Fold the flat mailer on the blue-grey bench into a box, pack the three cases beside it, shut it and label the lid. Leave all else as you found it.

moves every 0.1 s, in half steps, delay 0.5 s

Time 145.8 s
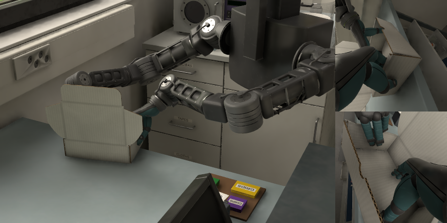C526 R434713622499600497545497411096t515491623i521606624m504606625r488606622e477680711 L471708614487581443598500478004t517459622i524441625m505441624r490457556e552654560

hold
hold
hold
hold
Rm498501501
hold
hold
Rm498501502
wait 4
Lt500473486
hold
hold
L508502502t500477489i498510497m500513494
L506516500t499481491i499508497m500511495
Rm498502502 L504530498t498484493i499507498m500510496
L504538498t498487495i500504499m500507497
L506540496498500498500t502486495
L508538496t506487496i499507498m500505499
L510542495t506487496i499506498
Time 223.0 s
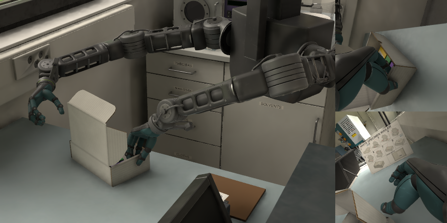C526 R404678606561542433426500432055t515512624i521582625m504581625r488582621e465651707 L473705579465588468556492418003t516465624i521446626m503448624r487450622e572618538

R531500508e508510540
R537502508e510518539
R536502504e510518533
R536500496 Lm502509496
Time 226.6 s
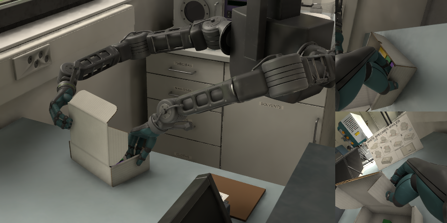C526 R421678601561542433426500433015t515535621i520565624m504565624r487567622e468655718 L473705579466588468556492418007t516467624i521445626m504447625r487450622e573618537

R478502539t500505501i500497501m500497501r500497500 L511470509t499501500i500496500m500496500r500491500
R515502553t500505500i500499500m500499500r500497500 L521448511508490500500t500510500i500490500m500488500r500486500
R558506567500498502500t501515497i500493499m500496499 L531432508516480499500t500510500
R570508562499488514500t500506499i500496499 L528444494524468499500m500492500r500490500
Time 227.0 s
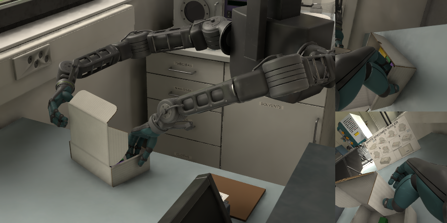C526 R418678606561542433426500433040t515518624i521574625m504573625r487573621e469655720 L473704580466588468556492418030t516477624i521432625m504432625r487437622e573617537

R557508545500476530500t501512497i500492498m500495499 L521466477532458498500e539486482
R535502520500468540500t499493502i500502501m500501501 L512478463536454498500e539496480
R522502507501464546500 L510482461538454498500e539504478
R520504503501462548500t499491502i500504501 L512488465538452498500
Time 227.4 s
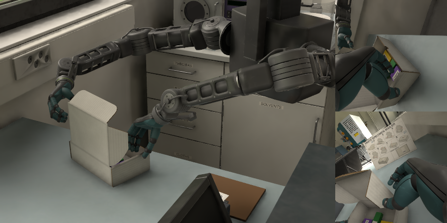C526 R421678617561543433426499433030t516526624i521571625m504571625r487571621e472653731 L477694582468590471562496421049t515485624i521421625m504421625r488423622e578611536

R518504501501462548500 L514488467536452498500
R514504499501464548500 L514486465536454498500
R514504499501464548500 L512486463536454498500
R516502499501462546500e491494484 L510486463538454498500
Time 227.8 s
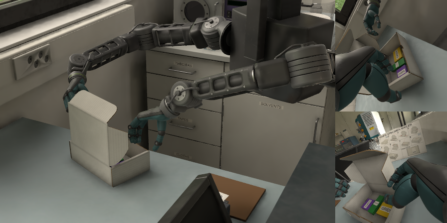C526 R430680623559560446445481419027t515527624i521569625m504569625r487570621e474652736 L481688576477596486584512447054t515488624i521419625m504419625r487419622e587610531

R516504499501462546500e493490488 L508488461540456498500
R516504499499464548500 L498488460542458502500
R518506499499464548500 L489490457544460503500
R516506501501464548500 L479492455547466507500
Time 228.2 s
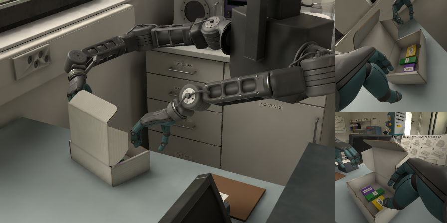C526 R433682624546580461478468408031t515524625i521570625m504570626r487570621e473653733 L484685569480598505596520483054t515488624i521419625m504419625r487419622e596615526

R516506501501464548500 L467494454549470511500e512536491
R516506501501464548500 L459498452551472513500e498532496
R516508501501464548500 L457496452551474515500
R516510501501462546500 L457498452551474515500
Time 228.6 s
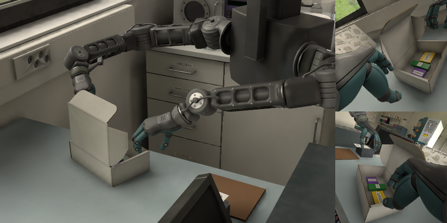C526 R437683625521594472520467408031t515524625i521570625m504570626r487570621e472651731 L483682560474591532595519524054t515488624i521419625m504419625r487419622e603621522

R516512501501462546500 L455500453551474515500
R514518499501464548500 L446500463549474515500
R510524497501466546500 L441498477545476513500
R500534494500476532500e500500500 L444500505529486508500
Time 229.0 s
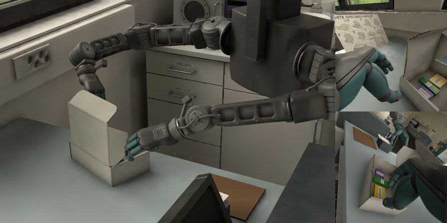C526 R439685625496597474550480416031t515524625i521570625m504570626r487570621e472650731 L475681552459574553587515547054t515488624i521419625m504419625r488419622e603628521

R491540488501488516500 L455500525510494505500
R491528490500496506500 L473498522502498502500
L490500507500498500500
L500498498
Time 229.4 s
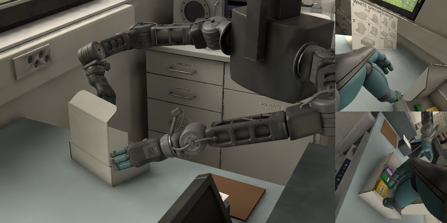C526 R441689624468590470576505435031t515524625i521570625m504570626r487570621e472650732 L462679546440545567575501566054t515488624i521419625m504419625r487418622e598639522

hold
hold
hold
hold
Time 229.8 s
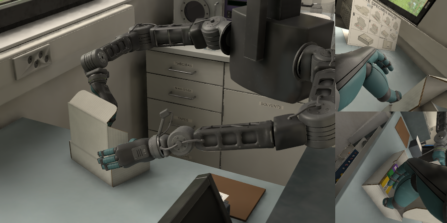C526 R439694623465588469578509438031t515524625i521570625m504570626r487570621e472651731 L457679549439542567574500567054t515488624i521419625m504419625r488418622e594646524

R498500498
hold
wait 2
R496508496500498500500
R491518490
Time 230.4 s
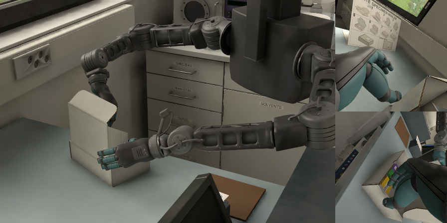C526 R439694623465588469577508437031t515524625i521570625m504570626r487570621e472651731 L457679549439542567574500567054t515488624i521419625m504419625r488418622e594646524

R487530487500498500500
R485538487
R487536489
R491526490
R496514494
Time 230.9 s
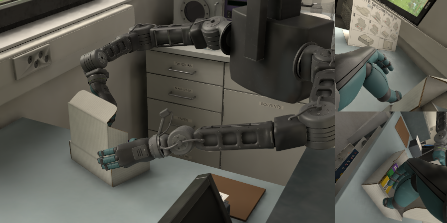C526 R438695622465588468578508438031t515524625i521570625m504570626r487570621e471652729 L457679549439542567574500567054t515488624i521419625m504419625r488418622e594646524

hold
hold
Rt500507500i500496500m500494500r500495500
hold
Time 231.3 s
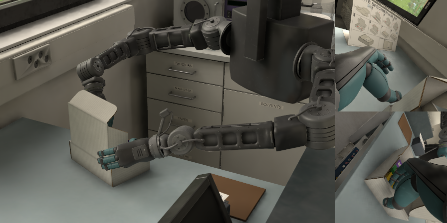C526 R435703619466588468578508438031t515524625i521570625m504570626r487570621e470655726 L457679549439542567574500568054t515488624i521419625m504419625r487418622e594646524

Rt500507499i500495500m500494499r500495500
Rt500505500i500495500m500494500r500495500
Rt500505500i500495500m500495500r500495500
Ri500495500m500495500r500495500
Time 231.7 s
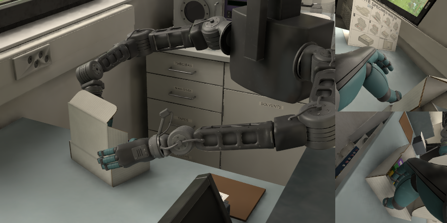C526 R435703619466588468578508438029t515525625i521569625m504569626r487569622e470655726 L457679549439542567574500567054t515488624i521419625m504419625r488418622e594646524

Rt500505500i500495500m500494500r500495500
Rt500505500i500495500m500495500r500495500
Rt500500499i500495500m500494500r500495500
R500500500t500503499i500498499m500499499r500493500
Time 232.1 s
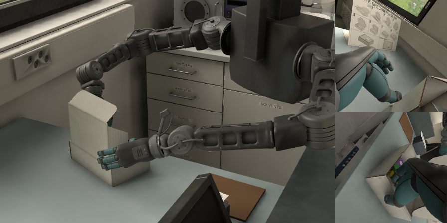C526 R435703619466588468578508438014t515533625i521562625m504561626r487562622e470655726 L457679549439542567574500567054t515488624i521419625m504419625r487418622e594646524

Rt501516495i499492497m501496498r500495500
Rt503529488i499487494m501494496
R500502500t504535483i499482492m501491495r501495498
R500508500r501494497
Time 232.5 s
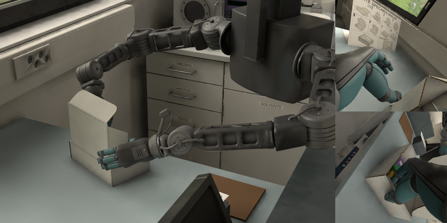C526 R435703619466588468578508438007t515535625i521558626m504555626r487556622e470655726 L457679549439542567574500567054t515488624i521419625m504419625r487418622e594646524

R500516500i499481492m500490495
Rt503532484
hold
hold
